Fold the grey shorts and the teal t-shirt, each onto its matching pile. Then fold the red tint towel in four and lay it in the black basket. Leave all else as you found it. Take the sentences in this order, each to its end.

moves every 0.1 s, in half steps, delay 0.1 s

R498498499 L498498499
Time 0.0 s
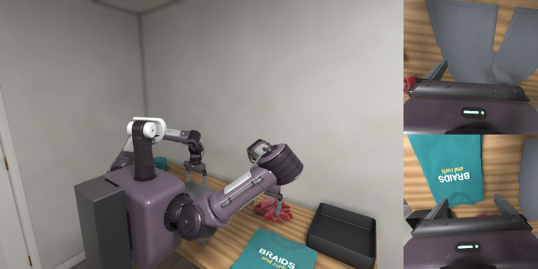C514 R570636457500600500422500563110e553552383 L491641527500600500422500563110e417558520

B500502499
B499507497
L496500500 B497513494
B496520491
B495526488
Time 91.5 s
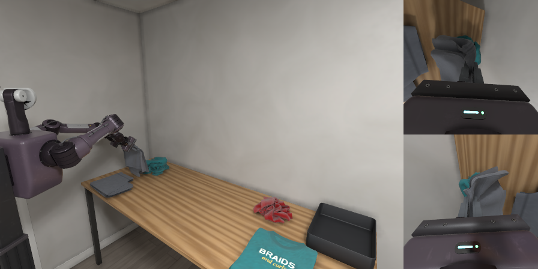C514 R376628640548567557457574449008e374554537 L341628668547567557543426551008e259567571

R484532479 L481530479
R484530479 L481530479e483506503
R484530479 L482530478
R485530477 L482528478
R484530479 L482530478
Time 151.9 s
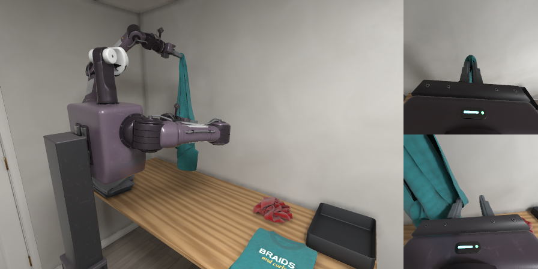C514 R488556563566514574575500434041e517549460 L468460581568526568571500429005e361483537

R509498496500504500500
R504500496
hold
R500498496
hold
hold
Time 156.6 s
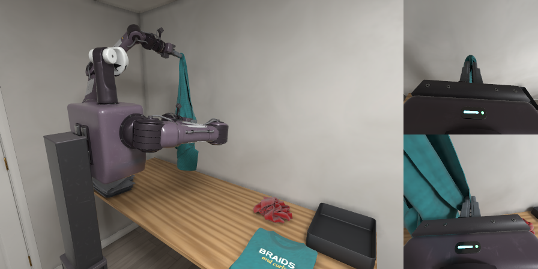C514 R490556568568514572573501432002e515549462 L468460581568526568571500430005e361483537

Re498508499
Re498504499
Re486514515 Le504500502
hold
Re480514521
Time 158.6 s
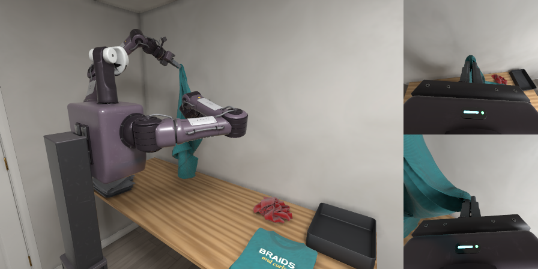C514 R513540550553519583575444465002e529534437 L466476587567547557565500424005e360487541

R530464468480486481500 L497528501494504508500e501494494
R530462466480486481500 L496528498494502508500e503500499
R530458466480486481500 L497532496494502508500e506504505
R530456468479484483500 L496534498494504508500
R528456467479484483500 L496536500494504508500
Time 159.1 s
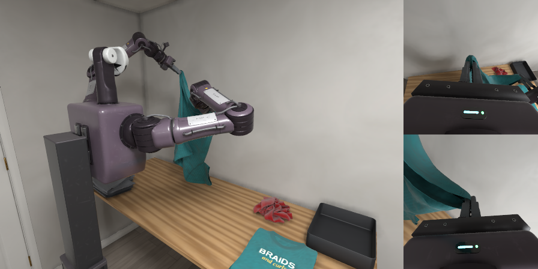C514 R523530542545526585566426487002e531528421 L466485588565556552562500422005e360487540

R528454467480486481500 L496538498494504508500e501502503
R528452467480486481500 L496538498494504508500e499498497
R528450467482486482500 L496534498496504507500e502502501
R529450465480486481500 L495536497496502507500
R529450465479486483500e491470482 L496538496494502508500
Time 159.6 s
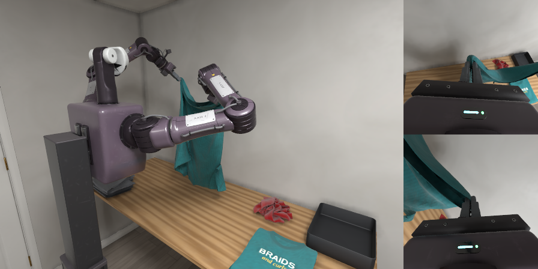C514 R531518534539534586552415511002e530523411 L465496588562564546559501419005e359488541

R528450467479486483500e490468484 L496538498494504508500
R525454468482486482500 L496534500494504508500
R520466474485490486500 L496526500495502506500
R513476482491494491500 L496518498e504498500
R504486491496496496500 L496508498499502502500
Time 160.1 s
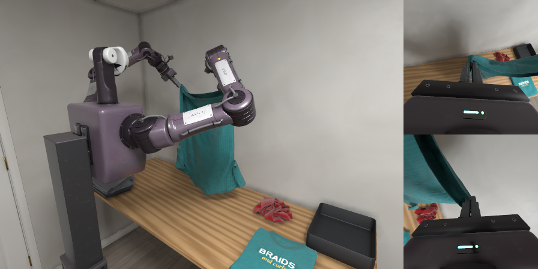C514 R539507526534543584537412530002e528517407 L465505588558570541557500418005e360489543

hold
hold
hold
hold
hold
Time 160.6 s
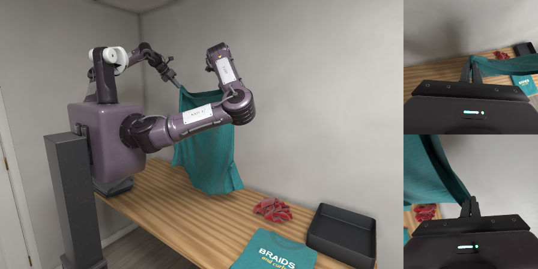C514 R539506525534544583535412532002e528516407 L465506588558571540557500418005e360489543

R496500500 L498498495
hold
hold
hold
hold
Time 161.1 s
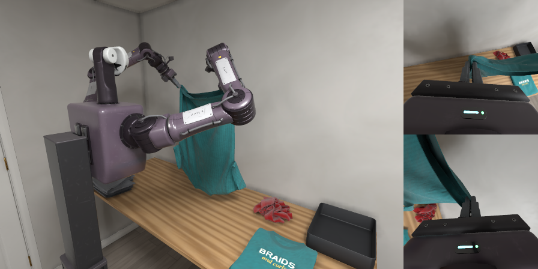C514 R539506526534544583535412532002e528516408 L465506588558571540557500418005e360489543

hold
hold
hold
hold
hold
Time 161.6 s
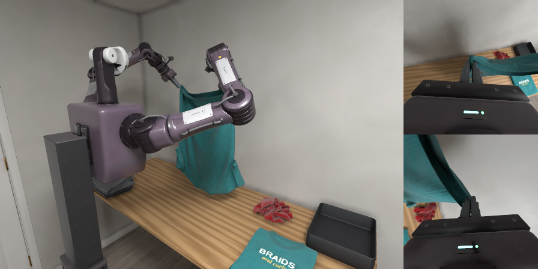C514 R539506526534544583535412532002e528516408 L465506588558571540557500418005e360489543

hold
hold
hold
hold
hold
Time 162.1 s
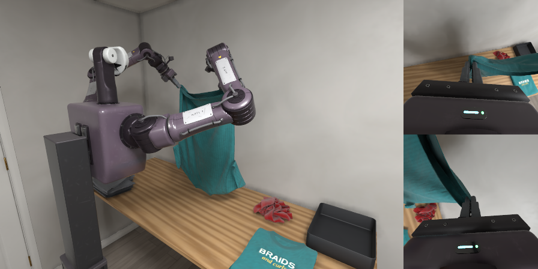C514 R539506526534544583535412532002e528516408 L465506588558571540557500418005e360489543

hold
hold
hold
hold
hold
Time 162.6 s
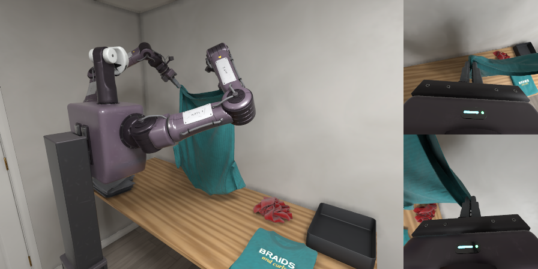C514 R539506526534544583535412532002e528516408 L465506588558571540557500418005e360489543

hold
hold
hold
hold
hold
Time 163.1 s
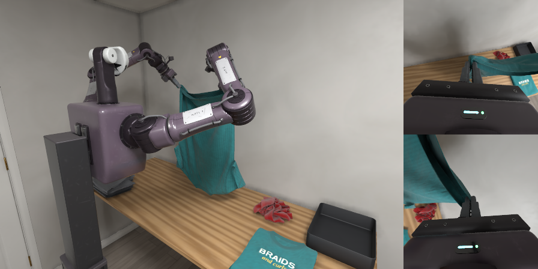C514 R539506526534544583535412532002e528516408 L465506588558571540557500418005e360489543

hold
hold
hold
hold
hold
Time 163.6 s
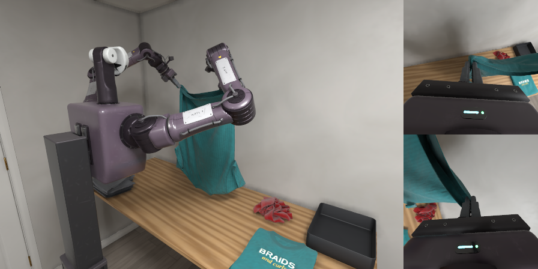C514 R539506526534544583535412532002e528516408 L465506588558571540557500418005e360489543

hold
hold
hold
hold
hold
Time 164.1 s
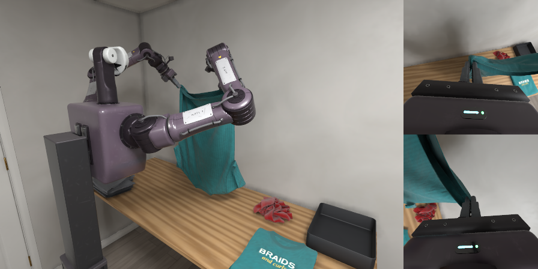C514 R539506526534544583535412532002e528516408 L465506588558571540557500418005e360489543

hold
hold
hold
hold
hold
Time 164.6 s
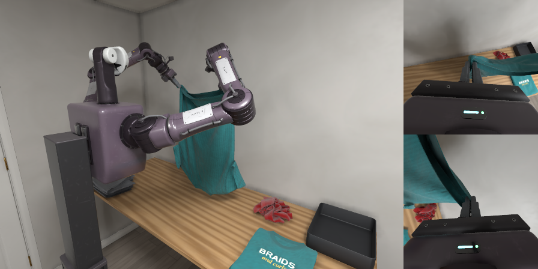C514 R539506526534544583535412532002e528516408 L465506588558571540557500418005e360489543

hold
hold
hold
hold
hold
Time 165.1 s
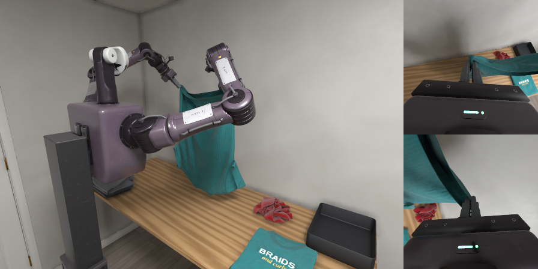C514 R539506526534544583535412532002e528516408 L465506588558571540557500418005e360489543

hold
hold
hold
hold
hold
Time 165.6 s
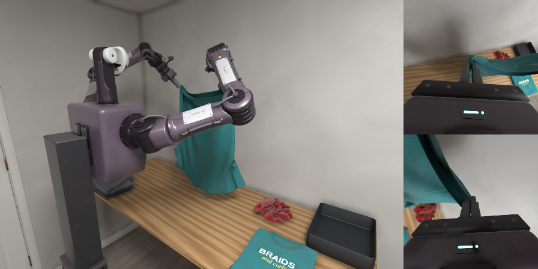C514 R539506526534544583535412532002e528516408 L465506588558571540557500418005e360489543

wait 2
R506492505 L497492487497496496500
R520486514502498501500 L497486474494492495500
R533480523504496504500 L498478463490488493500
R544474529504496504500 L498474454487484489500e502484483
R547472530504496504500 L498472450486482488500e497480479
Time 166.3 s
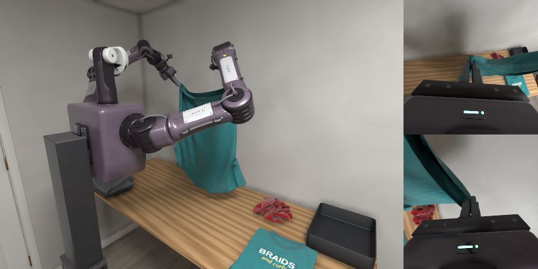C514 R545503530531543585537412531002e528515410 L465502582559570540562493422005e360488542

R547472532506496505500 L499472448486484488500e503482481
R543474535505496507500 L499474448486484488500e504488487
R541478538504496506500 L499480448484484487500e506488487
R539482542504496504500 L504484448484482487500e503484481
R538486546506496505500 L507488445484482487500e505482480
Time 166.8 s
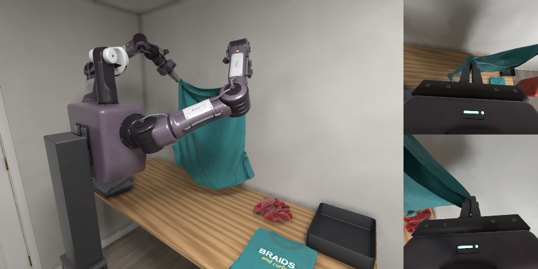C514 R558496541525542588541414529002e526512421 L466496568560569540572474436005e359483536

R536490545506496505500 L511490438484480487500
R536490545505496507500 L515492434482480487500
R538492546505496507500e468468569 L517492435482480487500
R537492547506496505500e459462573 L516492436484482487500
R529490537504498504500e455472572 L510494449487486489500
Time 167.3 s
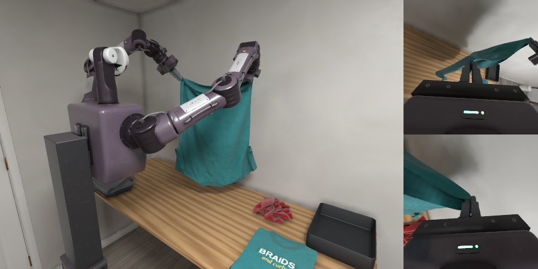C514 R570494555518539590546415527002e521506436 L471494551561568541578456456005e362479532

R515490523503500504500e461482565 L505494462491490491500e510490485
R504492509502500501500e475494541 L501496480494494495500e504492488
hold
hold
hold
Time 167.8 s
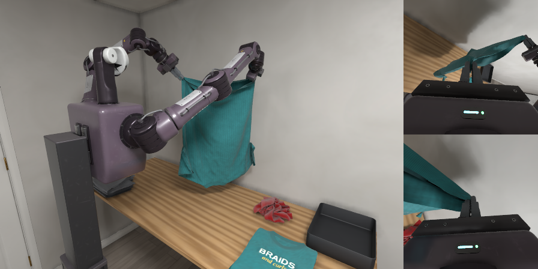C514 R573493560516537591547416526002e514501447 L473493545562567541578449464005e363477528

hold
hold
hold
R489502495 L494498499
L494498499
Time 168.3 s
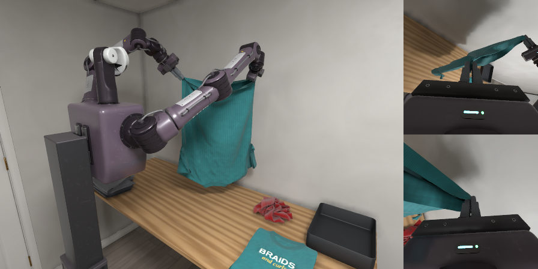C514 R574493560516537591547416526002e514501447 L473493545562567541578449464005e363477528

hold
hold
R495500497
hold
B501501504
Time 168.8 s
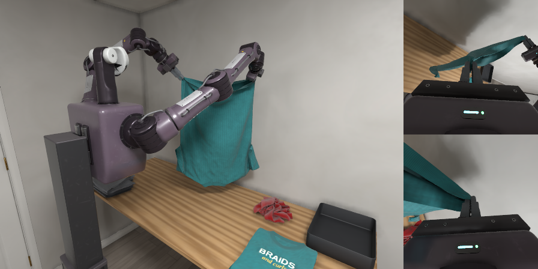C514 R573493560516538591547416526002e514502446 L473493545562567541578449464005e363477529

B503502514
B505504526
B508506538
B510508548
B511509557
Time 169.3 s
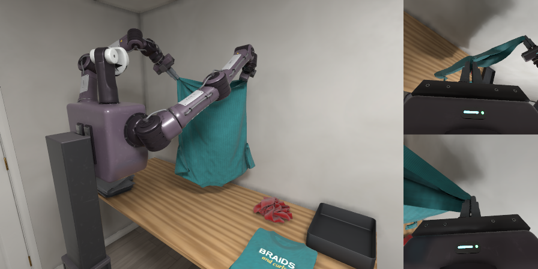C514 R565493573509537592545416529002e513502457 L466493552559567545581450470005e357477528

B512510563
B514511569
B515512573
B515512575
B514512575
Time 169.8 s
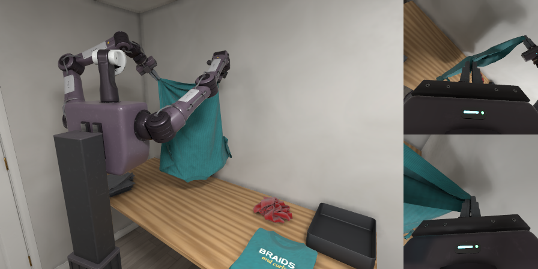C514 R520493625483538591535416541002e505502494 L431493576544567560586449494005e335477523

B514512573
B514512569
L496498496 B513511564
B511509557
B509507549
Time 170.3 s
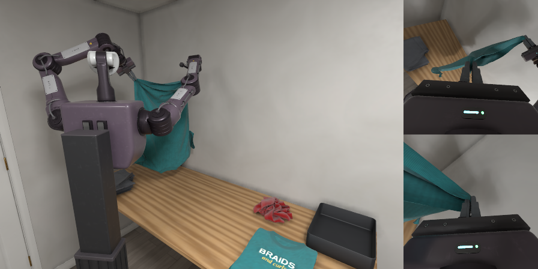C514 R464493659460538583523416549002e485502530 L391493589526567569585449517005e314477512

B508506539
B506504528
B503502516
hold
hold
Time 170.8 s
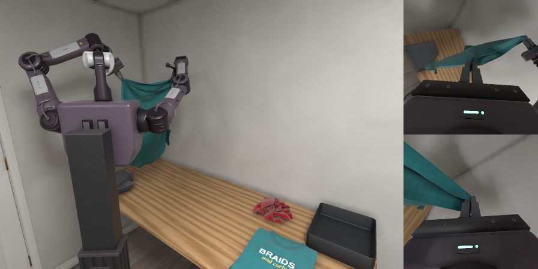C514 R439493669450538578517416551002e473502545 L374493590519567572582449526005e305477504

hold
hold
hold
hold
hold
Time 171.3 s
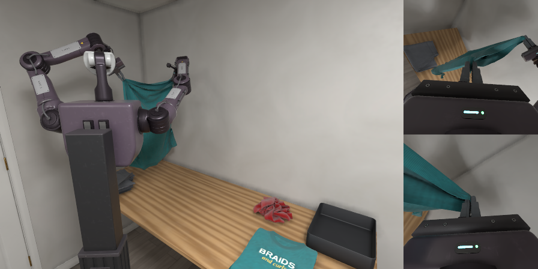C514 R440493668450537578517416551002e473502545 L376493590518567572582449526005e305477504

hold
hold
hold
hold
hold
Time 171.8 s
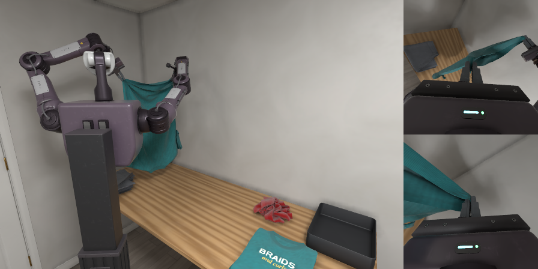C514 R440493668450538578517416551002e473502545 L376493590518567572582449526005e305477504

hold
hold
hold
hold
hold
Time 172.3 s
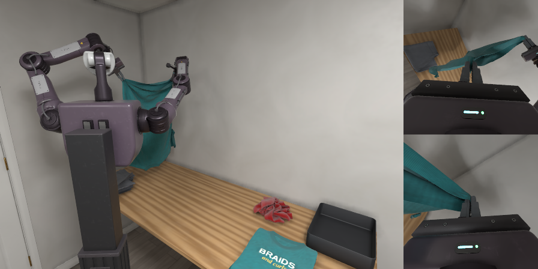C514 R440493668450538578517416551002e472502545 L375493590518567572582449526005e305477504

hold
hold
hold
hold
hold
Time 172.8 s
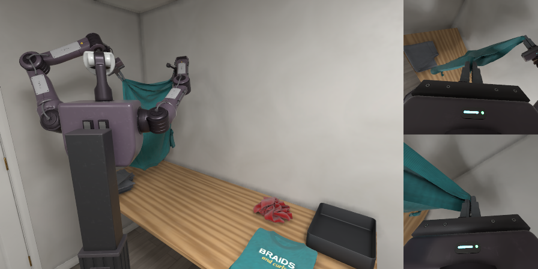C514 R440493668450538578517416551002e473502545 L376493590518567572582449526005e305477504

hold
hold
hold
hold
hold
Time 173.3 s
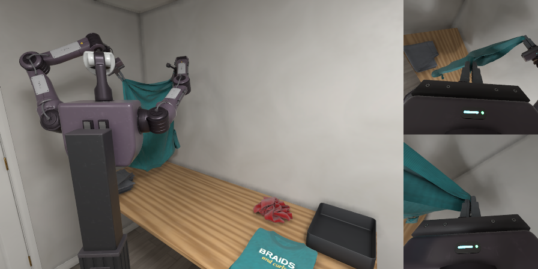C514 R440493668450538578517416551002e473502545 L375493590518567572582449526005e305477504

hold
hold
hold
hold
hold
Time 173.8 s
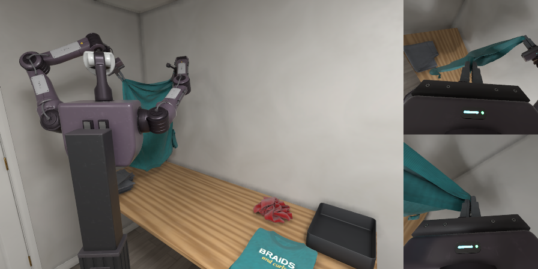C514 R440493668450538578517416551002e473502545 L375493590518567572582449526005e305477504

hold
hold
hold
hold
hold
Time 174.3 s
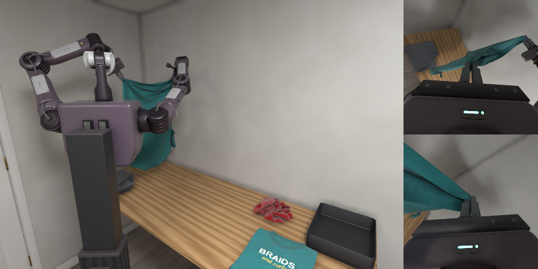C514 R440493668450538578517416551002e473502545 L375493590518567572582449526005e305477504

hold
hold
hold
hold
hold
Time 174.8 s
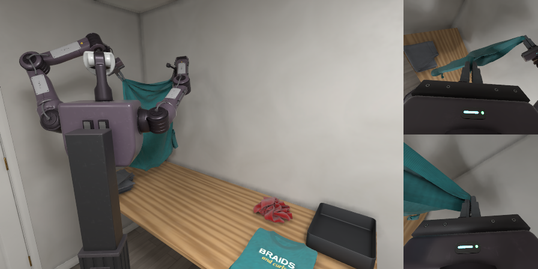C514 R440493668450538578517416551002e473502545 L375493590518567572582449526005e305477504

hold
hold
hold
hold
hold
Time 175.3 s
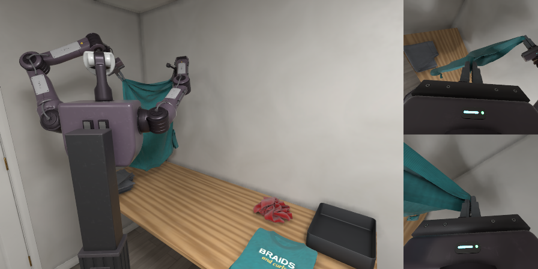C514 R440493668450538578517416551002e473502545 L375493590518567572582449526005e305477504

hold
hold
hold
hold
hold
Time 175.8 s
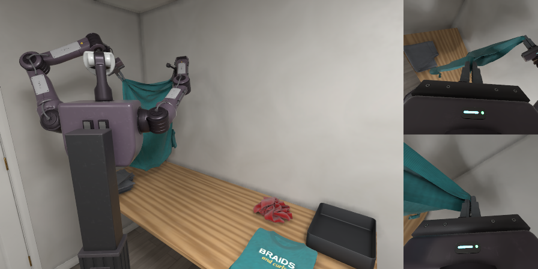C514 R440493668450538578517416551002e473502545 L375493590518567572582449526005e305477504

hold
hold
hold
hold
hold
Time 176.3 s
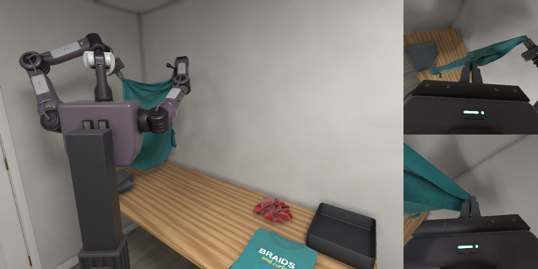C514 R440493668450538578517416551002e473502545 L375493590518567572582449526005e305477504

hold
hold
hold
hold
hold
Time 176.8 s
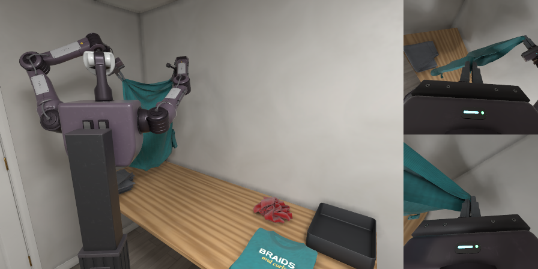C514 R440493668450538578517416551002e473502545 L375493590518567572582449526005e305477504

hold
hold
hold
hold
hold
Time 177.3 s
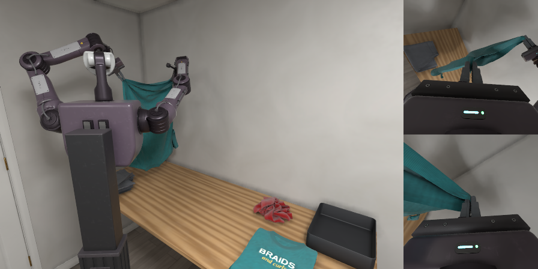C514 R440493668450538578517416551002e473502545 L375493590518567572582449526005e305477504

hold
hold
hold
hold
hold
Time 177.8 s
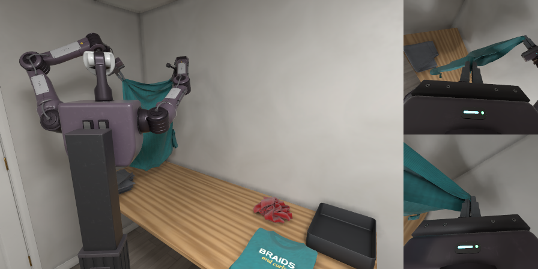C514 R440493668450538578517416551002e473502545 L375493590518567572582449526005e305477504

hold
hold
hold
hold
R496514496 L496512498
R495530497502500501500 L494528499
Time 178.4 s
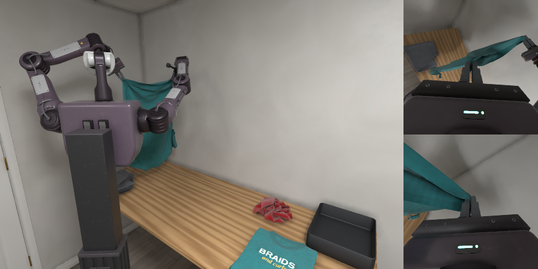C514 R440493668450538578517416551002e473502545 L375493590518567572582449526005e305477504

R495548502504500502500e545534500 L492544503497500501500
R494556504504500502500 L491558504495500502500
R492562503504500502500 L491564504
R491564504504498502500 L488562505497500501500
R492562503504498502500 L487560503497502501500
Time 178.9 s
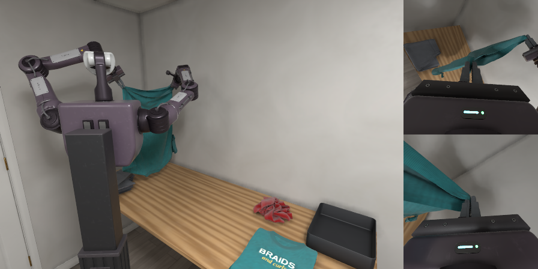C514 R439507670450535579519415549002e484511544 L374507592518569570583451528005e300481507

R491558500504500502500 L488560501497502501500e482520513
R494556499504500502500 L491558500496500500500e487516512
R496552500504500502500 L493552496
R499548497 L497548496497500501500
R503544495 L500546496496500503500
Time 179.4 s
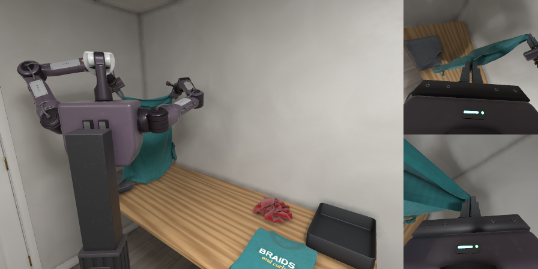C514 R437523672449531580520414546002e491521544 L372523593518571568583452528005e295486510

R504540491498500499500 L504540491497500501500
R509538487496500498500 L510538485497500501500
R513536482496500498500 L513536482497500501500
R518534478496500498500 L517536479497500501500
R521534477 L521534477497500501500
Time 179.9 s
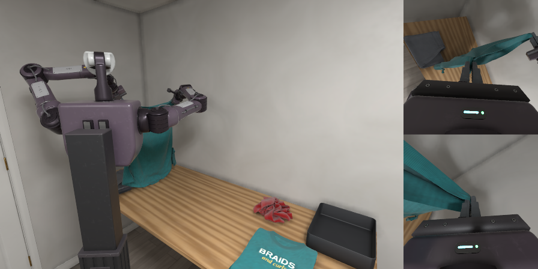C514 R439535670450533580520415548002e496526542 L374535591517574565584454530005e295489514

R522534478496500498500 L522532478497500501500e516496513
R522534478 L522534478496500500500e518494513
R521532475497498496500 L521534477
R521534477 L521534477497500501500
R519536476496500498500 L521536477497500501500
